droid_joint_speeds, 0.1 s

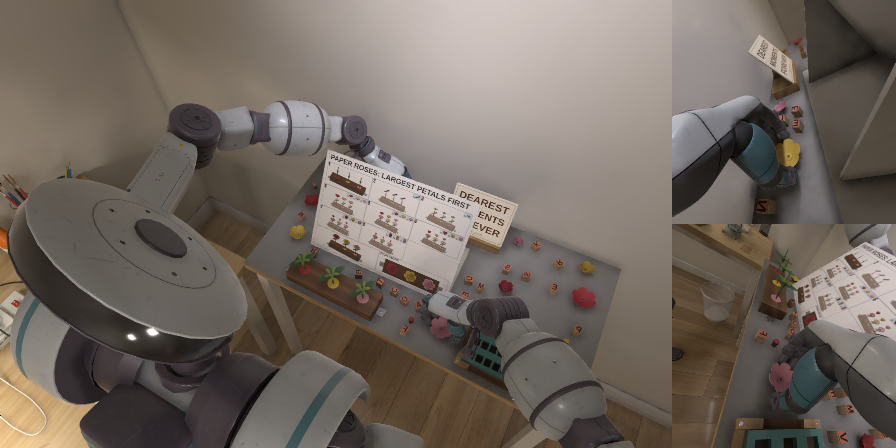R joints 57 72 -66 118 84 -42 -34, 500 -256 26, -1 -1 -100, 34 94 -1, 55, tips 21 20 153, 34 95 155, 9 96 154. L joints 101 26 -113 62 137 -39 -64, 831 54 28, -2 -5 -100, -27 96 -4, 52, tips 22 -22 154, 34 -95 155, 9 -95 155. Torso joints 509. Base. Camera -5 -331 1200, 46 33 -82, 49 -87 -8

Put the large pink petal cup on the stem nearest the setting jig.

[0.03, 0.03, 0.02, 0.05, 0.01, -0.04, 0.04, 0.55, 0.000, 0.000, 0.000, 0.000, 0.000, 0.000, 0.000, 0.000, 0.000, 0.15, 0.02, -0.19, 0.09, 0.20, 0.05, -0.05, 0.58, 0.000, 0.000, 0.000, 0.000, 0.000, 0.000, 0.000, 0.000, 0.000, 0.002, 0.000, 0.000, 0.00]
